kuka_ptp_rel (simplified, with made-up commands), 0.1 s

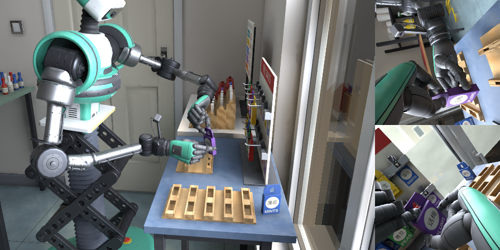R joints -6 24 -37 115 107 44 -14, 474 -75 101, 80 58 -16, 59 -80 9, 30, tips 15 15 124, 14 76 125, 6 44 63, -10 41 57, -21 41 52. L joints 65 39 -73 100 117 -48 -129, 463 -56 153, 48 -66 -57, 82 58 2, 0, tips 16 -37 124, 16 -55 126, 7 -44 65, -10 -43 57, -22 -41 52. Torso joints 255. Base. Camera 528 -1213 583, -11 94 -33, 99 11 0

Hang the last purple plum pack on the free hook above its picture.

R: GRIP(15.1)
R: SET_ring({ring_x -0.4, ring_y 2.4, ring_z -1.4})
L: GRIP(5.1)
L: SET_middle({middle_x 0.0, middle_y -1.0, middle_z 1.0})
L: SET_ring({ring_x 0.0, ring_y 1.0, ring_z 3.0})
L: SET_little({little_x 1.0, little_y 1.0, little_z 2.0})
